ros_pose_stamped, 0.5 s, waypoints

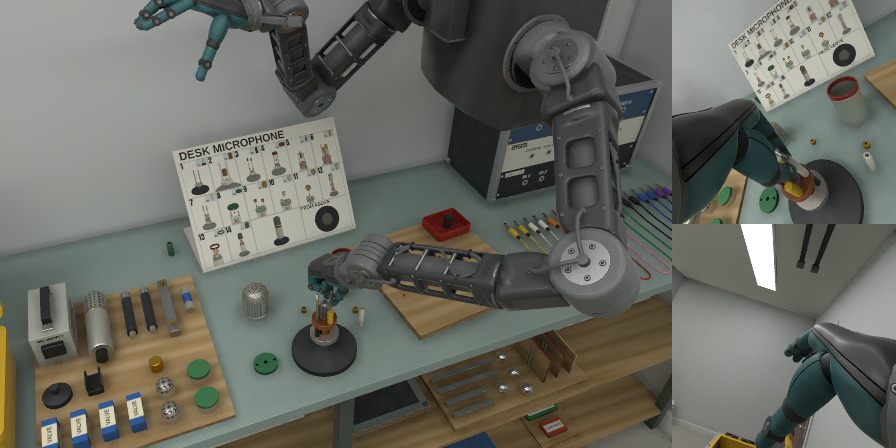R 583 -62 629, 76 30 -57, 61 -7 79, 96, tips 15 -12 123, 21 106 124, 4 106 125, -13 107 122. L 382 112 153, 4 -8 -100, -28 96 -9, 0, tips 15 -35 125, 16 -56 126, 7 -44 68, -10 -41 60. Base. Camera 734 885 1009, -33 -71 -62, -91 41 2
right_pose: {position: {x: 0.5826, y: -0.0623, z: 0.6293}, orientation: {x: 0.599, y: 0.652, z: 0.418, w: 0.201}}
right_gripper: {position: 0.0960}
right_thumb: {thumb_x: 0.0150, thumb_y: -0.0121, thumb_z: 0.1231}
right_index: {index_x: 0.0211, index_y: 0.1057, index_z: 0.1242}
right_middle: {middle_x: 0.0040, middle_y: 0.1063, middle_z: 0.1253}
right_ring: {ring_x: -0.0125, ring_y: 0.1067, ring_z: 0.1216}
left_pose: {position: {x: 0.3816, y: 0.1122, z: 0.1532}, orientation: {x: -0.143, y: 0.989, z: -0.044, w: 0.013}}
left_gripper: {position: 0.0000}
left_thumb: {thumb_x: 0.0154, thumb_y: -0.0353, thumb_z: 0.1249}
left_index: {index_x: 0.0160, index_y: -0.0563, index_z: 0.1264}
left_middle: {middle_x: 0.0066, middle_y: -0.0439, middle_z: 0.0681}
left_ring: {ring_x: -0.0099, ring_y: -0.0414, ring_z: 0.0604}
base: {forward: 0.0000, left: 0.0000, turn_left: 0.000}

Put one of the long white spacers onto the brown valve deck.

right_thumb: {thumb_x: 0.0149, thumb_y: -0.0120, thumb_z: 0.1231}
left_pose: {position: {x: 0.3815, y: 0.1121, z: 0.1535}, orientation: {x: -0.143, y: 0.989, z: -0.044, w: 0.013}}
left_gripper: {position: 0.0106}
left_thumb: {thumb_x: 0.0154, thumb_y: -0.0292, thumb_z: 0.1238}
left_index: {index_x: 0.0151, index_y: -0.0643, index_z: 0.1251}
left_middle: {middle_x: 0.0066, middle_y: -0.0429, middle_z: 0.0711}
left_ring: {ring_x: -0.0099, ring_y: -0.0404, ring_z: 0.0644}
base: {forward: -0.0001, left: 0.0000, turn_left: 0.000}
